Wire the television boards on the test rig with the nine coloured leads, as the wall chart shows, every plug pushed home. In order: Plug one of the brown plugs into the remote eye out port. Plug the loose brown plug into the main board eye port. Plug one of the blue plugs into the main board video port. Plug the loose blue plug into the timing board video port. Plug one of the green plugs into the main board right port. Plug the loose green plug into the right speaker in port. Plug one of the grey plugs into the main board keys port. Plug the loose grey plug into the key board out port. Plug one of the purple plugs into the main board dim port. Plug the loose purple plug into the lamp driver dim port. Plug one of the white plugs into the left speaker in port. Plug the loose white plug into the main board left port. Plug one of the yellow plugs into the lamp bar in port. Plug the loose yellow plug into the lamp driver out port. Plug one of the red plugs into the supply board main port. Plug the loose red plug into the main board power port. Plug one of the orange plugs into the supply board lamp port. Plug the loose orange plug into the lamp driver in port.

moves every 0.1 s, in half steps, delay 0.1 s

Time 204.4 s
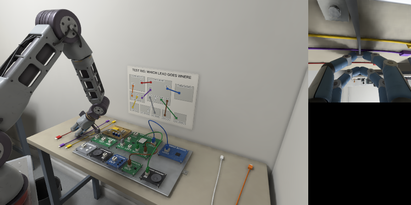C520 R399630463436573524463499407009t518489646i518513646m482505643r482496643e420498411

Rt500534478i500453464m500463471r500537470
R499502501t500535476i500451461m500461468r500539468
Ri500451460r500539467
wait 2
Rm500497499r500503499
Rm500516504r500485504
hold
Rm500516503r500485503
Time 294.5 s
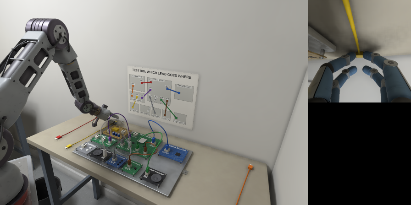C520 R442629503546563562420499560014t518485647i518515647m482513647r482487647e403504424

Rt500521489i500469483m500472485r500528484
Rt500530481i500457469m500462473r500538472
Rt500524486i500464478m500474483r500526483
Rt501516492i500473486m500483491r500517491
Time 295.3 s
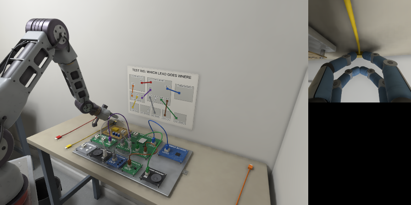C520 R442629503546563562420499560011t519487646i518513647m482506644r482494644e403504424

R501504501t500517492i500475487m500484491r500516491
R501506501i500474486m500483490r500517490
Rt500521489i500469482m500479487r500522487
Rt500524486i500465478m500474483r500526482
Rt500528484i500461474m500470479r500530479
Rt500531481i500457469m500466475r500534474
Rt500533478i500453464m500463470r500537470
Rm500502500r500499500
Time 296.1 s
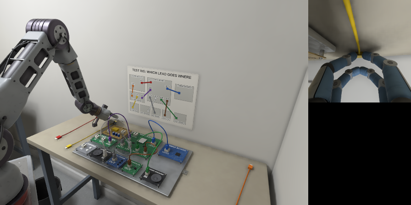C520 R442629503546563562420499560009t518488646i518513646m482505643r482495643e403504424

Rm500515503r500485503
Rm500515503
Rm500516503r500484503
Rm500516502r500484502
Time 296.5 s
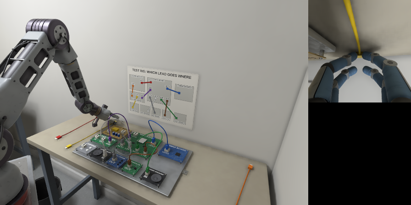C520 R442629503546563562420499560009t518488645i518513646m482516645r482484645e403504424

Rm500514501r500485501
hold
hold
hold
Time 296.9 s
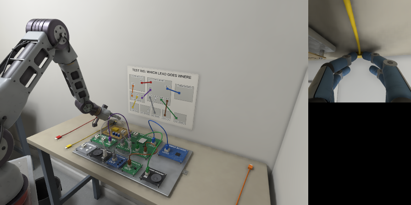C520 R442629503546563562420499560009t518488645i518513646m482531647r482469647e403504424

hold
R500498497
R499490496
R495476491501500499500
R491462487503500500500
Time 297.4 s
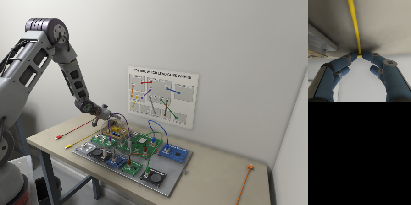C520 R442628502546563562420499560009t518488645i518513646m482532647r482467647e403503423

R485448481504498504500
R482436478505494509500
R477422475505492517500
R471410472505490526500
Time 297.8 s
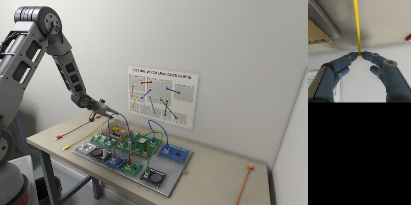C520 R438617499542563565419494558009t518488645i518513646m482532647r482467647e402495416

R463394469499488528500
R459386464495486527500
R458378457489486521500
R463380448487488515500
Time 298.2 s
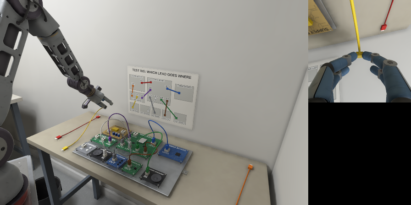C520 R431596492525570567417480551009t518488645i518513646m482532647r482467647e399480395

R464384441485490511500
R469396436485492511500
R474410437486494508500
R478424441486496505500
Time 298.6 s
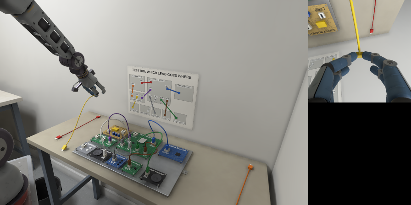C520 R424574480515577561415478548009t518488645i518513646m482532647r482467647e393470370

R481438450482496501500
R480448458480498496500
R478456474479502495500
R472462488478506493500
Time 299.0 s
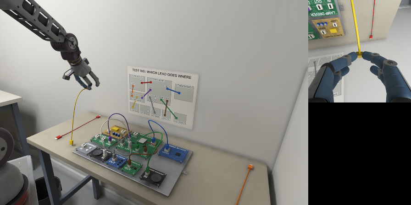C520 R420562469515584552414485549009t518488645i518513646m482532647r482467647e388468355

R466468504476514498500
R460472513479524503500
R453478516481534512500
R448484515484544518500
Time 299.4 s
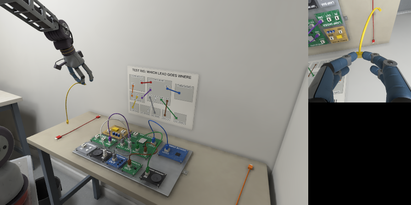C520 R413556469520591537421493561009t518488645i518513646m482532647r482467647e387468356

R446492512483552523500
R446496503482556528500
R451502494482558528500
R458508484481560526500
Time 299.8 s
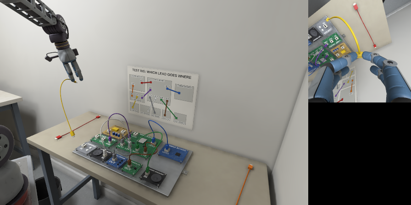C520 R402554470514597519449491585009t518488645i518513646m482532647r482467647e387469365

R465516480479564522500
R474520478479566519500
R482524481482566516500
R491526481487562512500
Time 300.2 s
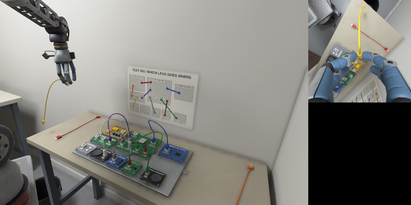C520 R395558466504600501492499600009t518488645i518513646m482532647r482467647e387471372

R498532483494554505500
R504534480499544499500
R508534479503532494500
R512536478505520490500
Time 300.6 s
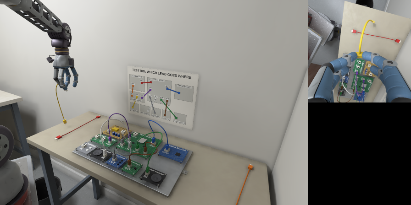C520 R394564462501600496527503596009t518488645i518513646m482532647r482467647e388471374

R514540471503508486500
R516544467499502484500
R520548457496498490500
R526554452494498497500
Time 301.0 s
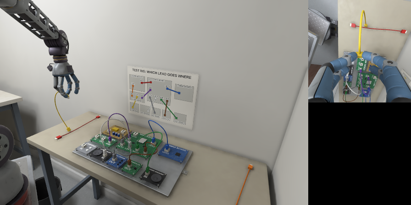C520 R398572456510600497533499594009t518488645i518513646m482532647r482467647e387471371

R536562445497500506500
R543568441502506514500
R551574437509512522500
R553578440513516526500
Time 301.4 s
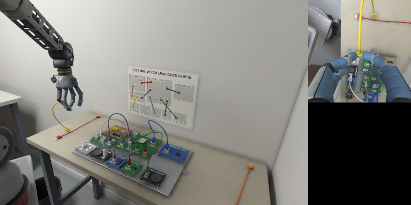C520 R405585445504600497535502594009t518488645i518513646m482532647r482467647e389470369

R555582444514514533500
R553584448513512540500
R548582458514508544500
R541576465518506546500
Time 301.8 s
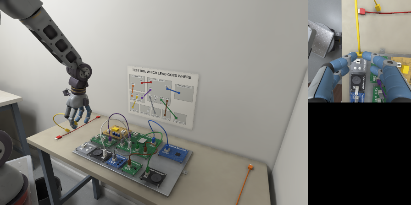C520 R416602434479598506543503590009t518488645i518513646m482532647r482467647e397471370

R531566474524506541500
R523558481526506534500
R516546488525506524500
R512536489518506516500
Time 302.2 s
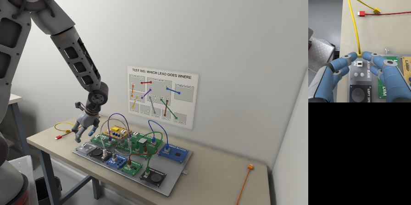C520 R421615430455587522546502589009t518488645i518513646m482532647r482467647e415477379

R506526492509504510500
R504520496
R503512497499500501500
R501506499499500501500
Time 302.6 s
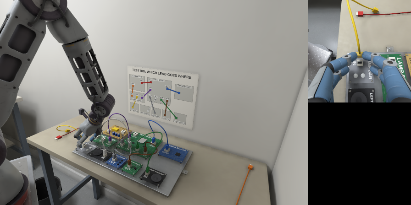C520 R423620428450582528548499588009t518488645i518513646m482532647r482467647e425482383

hold
hold
hold
hold
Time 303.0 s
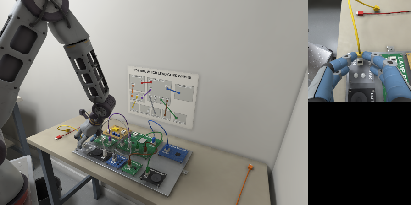C520 R423620428449582528548500588009t518488645i518513646m482532647r482467647e425483383

hold
hold
hold
hold
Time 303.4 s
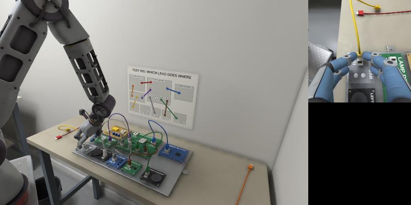C520 R423620428450582528548500588009t518488645i518513646m482532647r482467647e425483383

hold
hold
R504502499500502497500
R507504496497502494500
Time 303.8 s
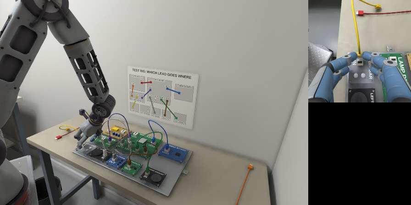C520 R423620428450582528548500588009t518488645i518513646m482532647r482467647e425483383

R509504495496502493500
R507504496499502493500
R507504496499502493500
R507504496
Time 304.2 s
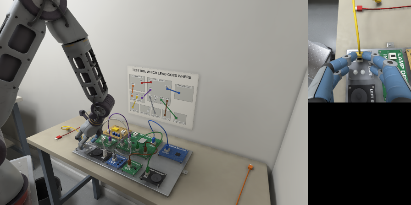C520 R425621427454584528550499587009t518488645i518513646m482532647r482467647e425482383

R503504497
R501508499499500499500
R500508500
R500510500
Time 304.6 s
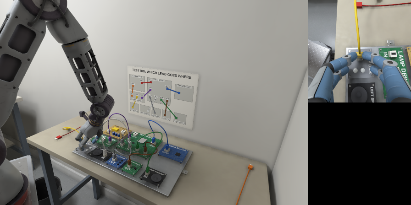C520 R425622427456585527550499587009t518488645i518513646m482532647r482467647e425482383

R500510500499500496500
R500512500496500490500
R500510500493500487500
R501512499491500487500
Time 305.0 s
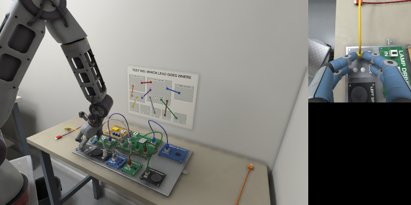C520 R426623427459587526550498587008t519489645i518513646m482532647r482467647e424482383

R501514499489502485500
R500514500491502484500
R500514500491500484500
R500516500492500486500
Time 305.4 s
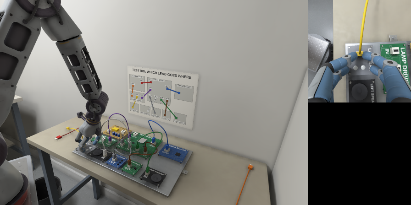C520 R426624426467592521550498586008t519489645i518513646m482532647r482467647e420480383

R501520501
R499522501
R500526503
R500524500
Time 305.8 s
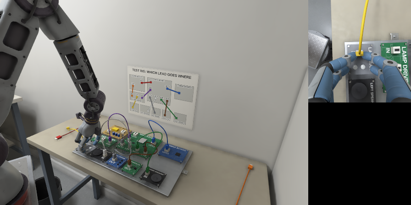C520 R426625426470593520550498587008t519488644i518513645m482532647r482467647e418480383

R500524500
R500516500m500501500
R499508501
R499500501m500502501
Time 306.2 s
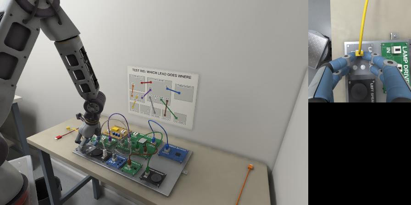C520 R426625426471594520550498587008t519488645i518512645m482532646r482467647e419480384

R499500501
Rm500500501
Rm500499500
R500502500499500499500
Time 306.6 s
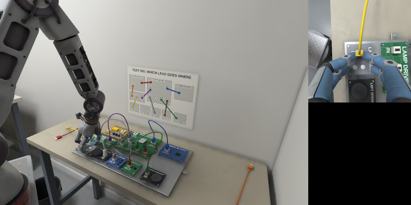C520 R426625426471594519550498586009t519488645i518512645m482534647r482467647e418480384

hold
hold
Rt500495502i500492498m500496500r500504500
Ri500501501m500492499r500507500
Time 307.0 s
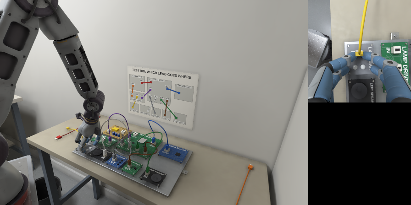C520 R426625426472594519550498587009t519488645i518512645m482533647r482467647e418480384

R501492499m500489500r500510500
R506474495496498498500m500494500r500505500
R512446492495492494500m500495500r500505500
R516418494494484484500t500497500i500506500m500496500r500504500
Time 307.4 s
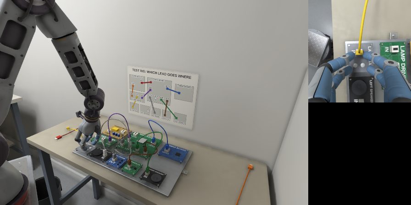C520 R427622426472595517549499587016t519483647i518515647m482524647r482475647e417479382

R508394503499470466500t500496500i500507500m500497500
R495378518508452447500
R479388533514434435500
R466418545515424434500
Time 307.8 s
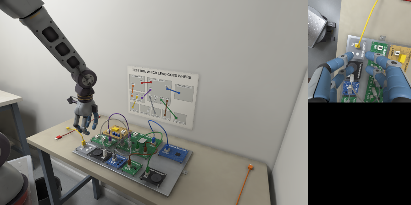C520 R428600427495599515524487596025t519479647i518520647m482521647r482479647e399470366

R455454558515418440500
R448478564515412445500
R440498571515408454500
R432512576514404465500
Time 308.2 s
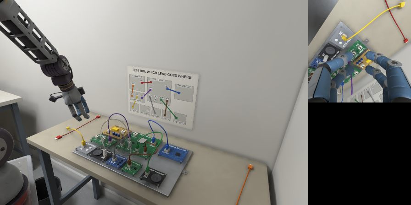C520 R419591439522592531461479590026t519479647i518521647m482521647r482479647e388468353

R430520578511404474500
R432520576512410478500
R435520571512416481500
R439520564512424481500
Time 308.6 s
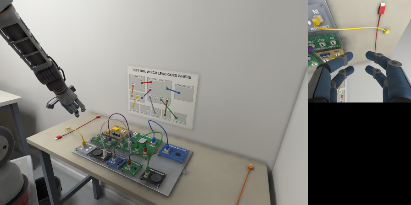C520 R405594455512585551413485546026t519479647i518521647m482521647r482479647e388468360

R447518557515432481500
R445522559516432479500
R439530564521426478500
R436544567516424482500
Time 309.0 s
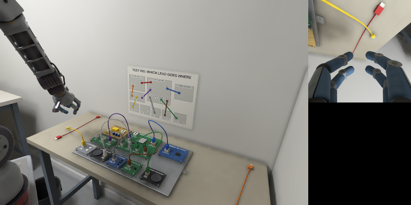C520 R392597468496579561400497498026t519479647i518521647m482521647r482479647e389471372

R445556561512432492500
R457566551503444500500
R470570538497458506500
R481560526494472505500
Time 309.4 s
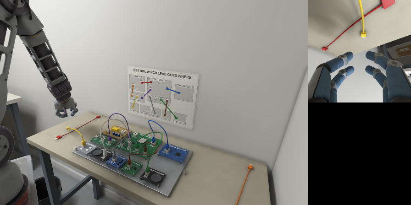C520 R381609479473576559411503455026t519479647i518521647m482521647r482479647e391478392

R488546516496482504500
R494526508497490503500
R498512504
hold
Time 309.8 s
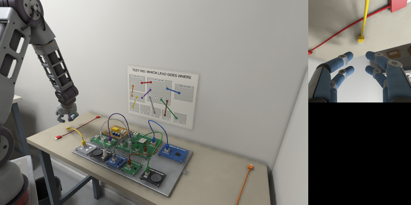C520 R378617482464577553417500444026t519479647i518521647m482521647r482479647e394485404

hold
hold
R499512501499506499500
R496524501497510497500
R494534500496514496500
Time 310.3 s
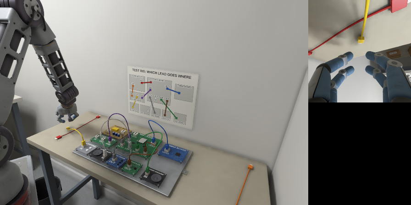C520 R378618482465577554416500446026t519479647i518521647m482521647r482479647e394486404

R496536498497516497500
R496540498497514497500
R497536500497510497500
R497528500
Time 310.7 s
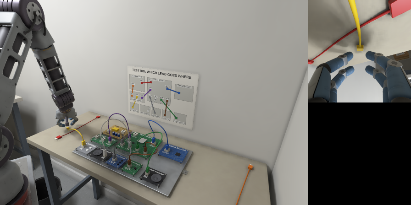C520 R377625482472579555411500454026t519479647i518521647m482521647r482479647e391489409

R499516501500502500500
R501508501
hold
hold
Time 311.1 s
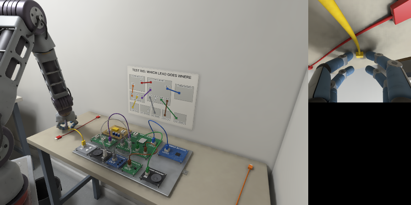C520 R377629482474579555410500456026t519479647i518521647m482521647r482479647e391491412

hold
R500502500
hold
hold
R500502500
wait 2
Rt500504500i500497500m500496500r500503500
Rt500507500i500493500m500494500r500507500
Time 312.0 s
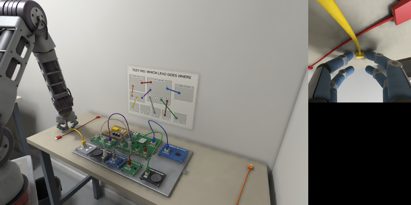C520 R377630482474579555410500456026t519479647i518521647m482521647r482479647e391492413

Rt500510500i500490500r500510500
Rt500505500i500495500m500494500r500505500
Rt500505500i500495500m500494500r500505500
R500502500t500513493i500480491m500480491r500518491
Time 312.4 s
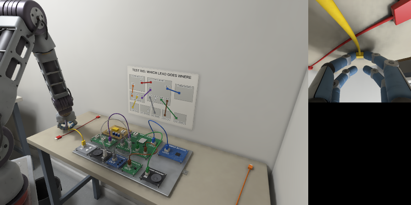C520 R377630482474579555410500456013t518486647i518516647m482514647r482487647e391491413

Rt500526485i500463478m500465478r500535478
Rt500529482i500458472m500464474r500536474
Rt500522487i500466479m500476484r500525484
Rt500515492i500474486m500484491r500516491
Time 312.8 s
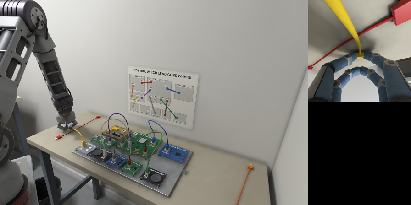C520 R377630482474579555410500456009t518489645i518514646m482505643r482495643e391492413

Rt500510496i500481492m500491496r500509496
Rt500512495i500480491m500490495r500510495
Rt500514494i500479490m500488494r500512494
hold
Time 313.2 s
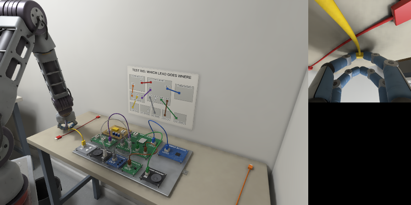C520 R377630482474579555410500456010t518488646i518514646m482505643r482495643e391492413

Rt500516493i500477489m500486492r500514492
R500502500t500517492i500476488m500484491r500516491
R499504501i500475488
hold
Rt500521489i500470483m500479487r500521487
Rt500524486i500466479m500474483r500526483
Rt500528484i500461475m500470479r500530479
Rt500530481i500458470m500467475r500533475
Rt500530481m500507502r500493502
Rm500516504r500484504
hold
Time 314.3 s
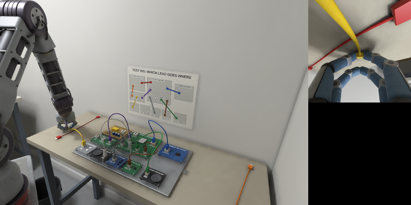C520 R377630482474579555410500456009t518488645i518513645m482507643r482494643e390492413

Rm500516503r500484503
hold
Rm500505500
hold
